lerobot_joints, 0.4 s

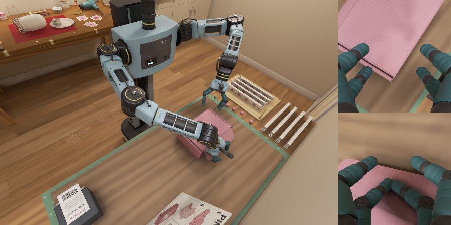R joints 84 16 -94 50 -73 56 -66, 655 -41 76, 22 46 -86, 10 -89 -45, 42, tips 19 -30 131, 19 28 131, -19 2 128, -19 -10 133. L joints 110 50 -110 115 -80 52 -84, 474 83 164, 21 -43 -88, -83 -55 7, 65, tips 19 41 131, 19 -41 131, -19 -41 131, -19 41 131. Torso joints 617. Base. Camera 741 -487 782, -45 45 -77, 65 76 6
{"right_j1.pos": 83.5, "right_j2.pos": 16.4, "right_j3.pos": -94.0, "right_j4.pos": 49.8, "right_j5.pos": -72.6, "right_j6.pos": 56.0, "right_j7.pos": -66.2, "right_grip.pos": 38, "right_thumb_x.pos": 18.6, "right_thumb_y.pos": -29.9, "right_thumb_z.pos": 131.3, "right_index_x.pos": 18.6, "right_index_y.pos": 28.2, "right_index_z.pos": 131.1, "right_middle_x.pos": -18.6, "right_middle_y.pos": 1.7, "right_middle_z.pos": 128.3, "right_ring_x.pos": -18.6, "right_ring_y.pos": -9.7, "right_ring_z.pos": 133.0, "left_j1.pos": 109.7, "left_j2.pos": 50.2, "left_j3.pos": -109.8, "left_j4.pos": 115.1, "left_j5.pos": -79.6, "left_j6.pos": 52.2, "left_j7.pos": -84.0, "left_grip.pos": 59, "left_thumb_x.pos": 18.6, "left_thumb_y.pos": 41.1, "left_thumb_z.pos": 130.9, "left_index_x.pos": 18.6, "left_index_y.pos": -40.6, "left_index_z.pos": 131.0, "left_middle_x.pos": -18.6, "left_middle_y.pos": -40.7, "left_middle_z.pos": 131.1, "left_ring_x.pos": -18.6, "left_ring_y.pos": 40.7, "left_ring_z.pos": 131.2, "t1.pos": 616.8, "forward.pos": 0.0, "left.pos": 0.0, "turn_left.pos": 0.0}

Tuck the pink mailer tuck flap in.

{"right_j1.pos": 86.3, "right_j2.pos": 13.3, "right_j3.pos": -92.9, "right_j4.pos": 43.0, "right_j5.pos": -74.5, "right_j6.pos": 53.8, "right_j7.pos": -70.6, "right_grip.pos": 1, "right_thumb_x.pos": 18.6, "right_thumb_y.pos": -14.9, "right_thumb_z.pos": 129.0, "right_index_x.pos": 18.6, "right_index_y.pos": 9.4, "right_index_z.pos": 127.0, "right_middle_x.pos": -18.6, "right_middle_y.pos": -4.6, "right_middle_z.pos": 125.0, "right_ring_x.pos": -18.6, "right_ring_y.pos": 6.3, "right_ring_z.pos": 124.4, "left_j1.pos": 113.0, "left_j2.pos": 42.5, "left_j3.pos": -113.0, "left_j4.pos": 129.2, "left_j5.pos": -112.6, "left_j6.pos": 49.6, "left_j7.pos": -71.8, "left_grip.pos": 59, "left_thumb_x.pos": 18.7, "left_thumb_y.pos": 41.2, "left_thumb_z.pos": 130.9, "left_index_x.pos": 18.6, "left_index_y.pos": -40.8, "left_index_z.pos": 131.0, "left_middle_x.pos": -18.6, "left_middle_y.pos": -41.0, "left_middle_z.pos": 131.1, "left_ring_x.pos": -18.6, "left_ring_y.pos": 40.7, "left_ring_z.pos": 131.1, "t1.pos": 616.7, "forward.pos": -0.1, "left.pos": 0.0, "turn_left.pos": 0.0}
